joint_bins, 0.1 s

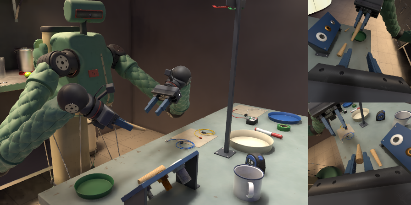R joints 17 51 13 111 -82 87 -34, 690 -480 183, 39 72 -57, 86 -51 -5, 21. L joints 57 1 -48 94 -99 74 -30, 703 -329 196, -16 -84 -52, -98 20 -3, 45. Torso joints 525. Camera 1184 -1162 501, -48 84 -27, 87 50 0

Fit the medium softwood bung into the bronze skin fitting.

128 130 126 129 119 124 141 1 131 132 128 131 127 131 132 104 128
